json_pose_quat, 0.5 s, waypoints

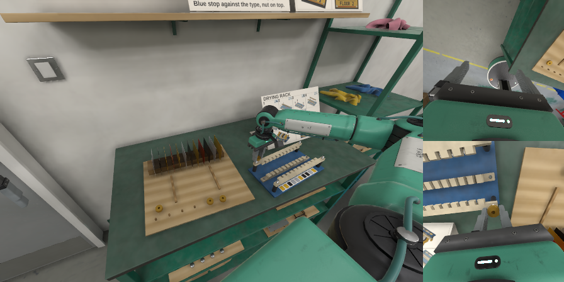R 472 -508 105, 0 1 -100, 0 100 1, 26. L 553 287 264, 0 0 -100, 0 -100 0, 110. Base. Head -32 38. Camera 128 -46 623, 67 -41 -62, -53 -85 0
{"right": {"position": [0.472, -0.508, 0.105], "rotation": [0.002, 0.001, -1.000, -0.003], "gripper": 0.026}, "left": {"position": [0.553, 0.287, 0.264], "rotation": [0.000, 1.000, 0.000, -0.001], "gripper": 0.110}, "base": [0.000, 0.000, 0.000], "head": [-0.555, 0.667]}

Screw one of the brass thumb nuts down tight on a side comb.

{"right": {"position": [0.472, -0.508, 0.094], "gripper": 0.016}, "left": {"position": [0.553, 0.288, 0.264], "rotation": [0.000, 1.000, 0.000, 0.000]}}
